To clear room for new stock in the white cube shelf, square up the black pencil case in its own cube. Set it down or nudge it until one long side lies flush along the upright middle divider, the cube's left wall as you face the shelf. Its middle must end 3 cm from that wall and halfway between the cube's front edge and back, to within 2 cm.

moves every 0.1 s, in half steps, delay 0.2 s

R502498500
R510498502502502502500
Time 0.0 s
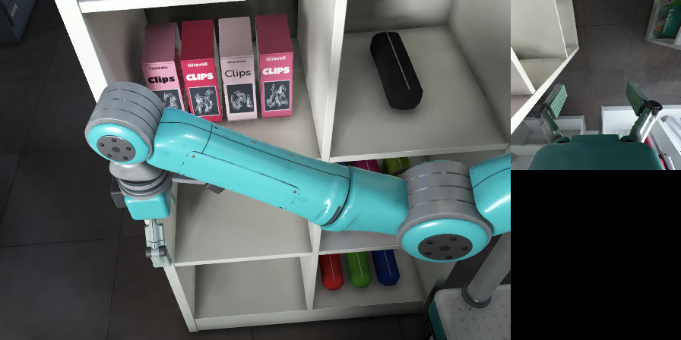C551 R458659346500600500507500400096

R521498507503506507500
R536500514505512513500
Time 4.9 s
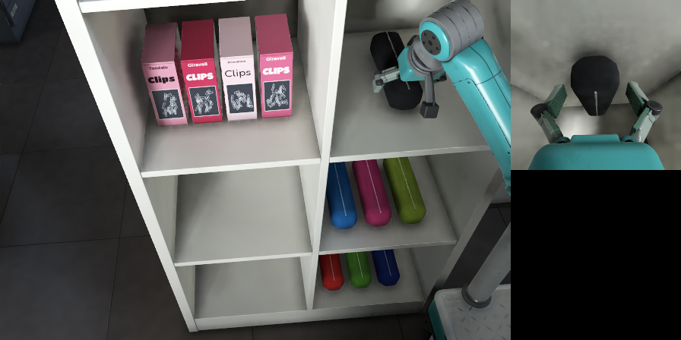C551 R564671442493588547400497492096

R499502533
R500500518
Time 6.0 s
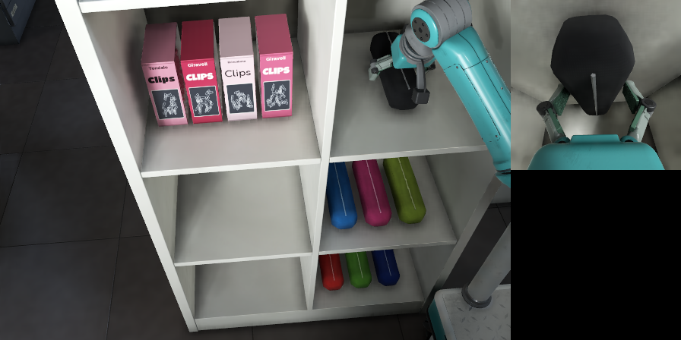C551 R564671448493588548400497492061

hold
hold
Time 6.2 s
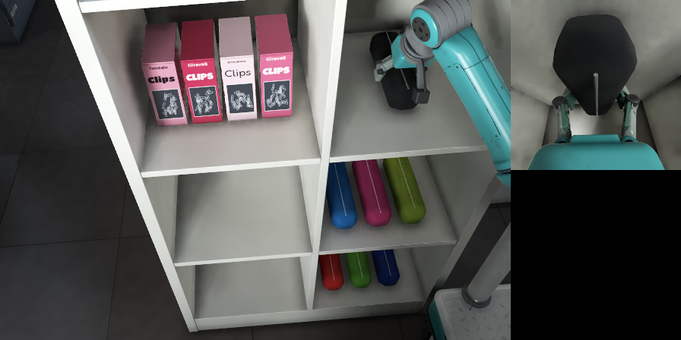C551 R564671448493588548400497492060

hold
R491486496
R477476493
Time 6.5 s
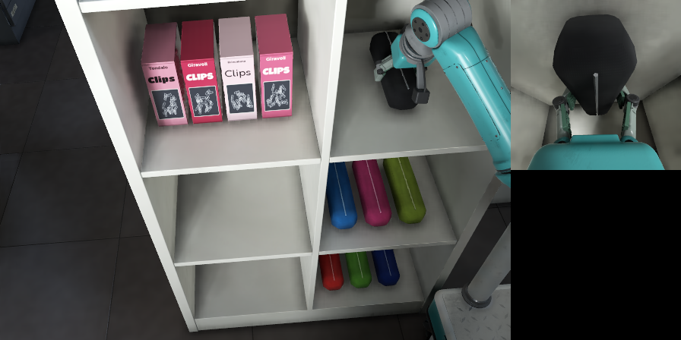C551 R564671448493588548400497492060

R459480491
R441490487
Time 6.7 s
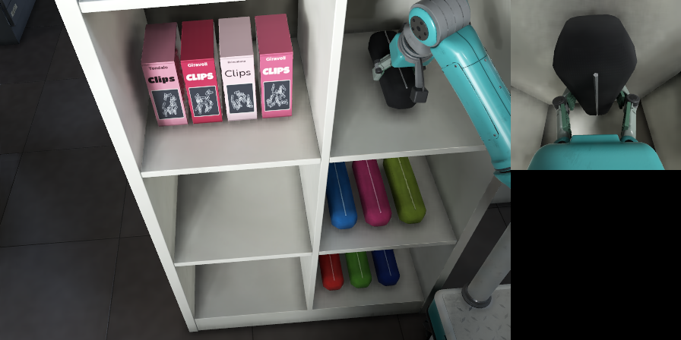C551 R561669447493588548400497492060

R428496482
R426496482
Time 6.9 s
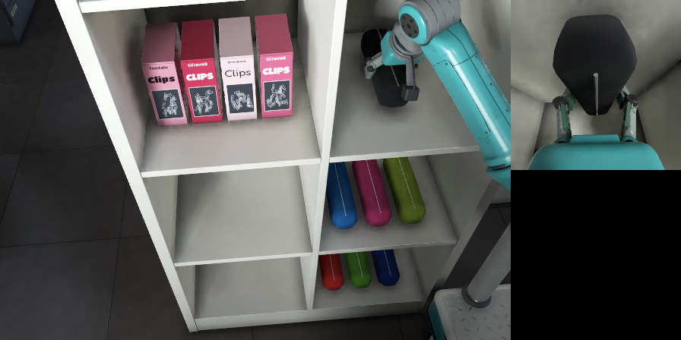C551 R553668445494588548400497492060

R438502484
R456506488
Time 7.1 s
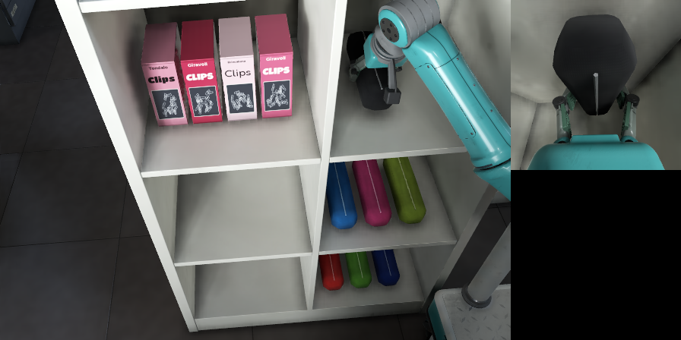C551 R544668443494588548400497492060

R471510492
R482512496502500502514
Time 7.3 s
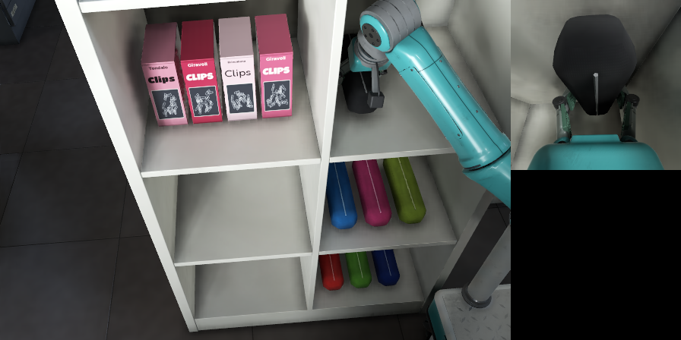C551 R541669442494588548400497492060

hold
R500500498500500500500
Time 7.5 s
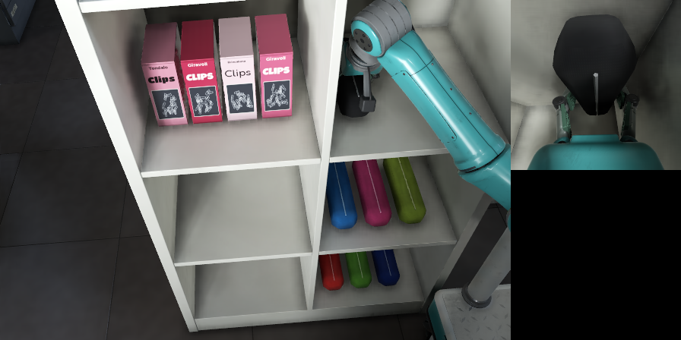C551 R538671442493587548400497492060

hold
hold
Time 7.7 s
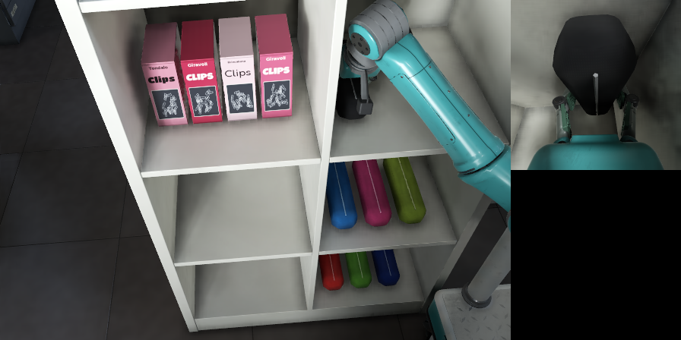C551 R538671442494588548400497492060

hold
hold
hold
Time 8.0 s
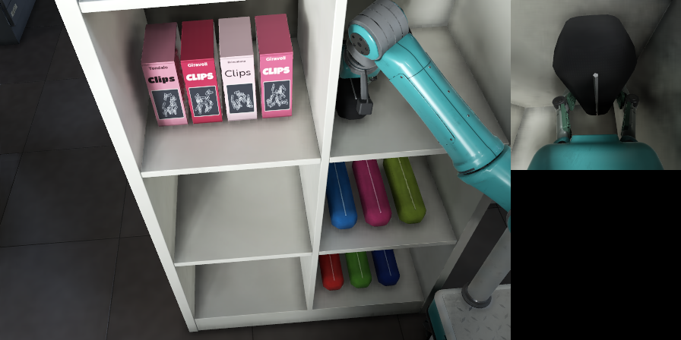C551 R538671442494587548400497492061

hold
hold
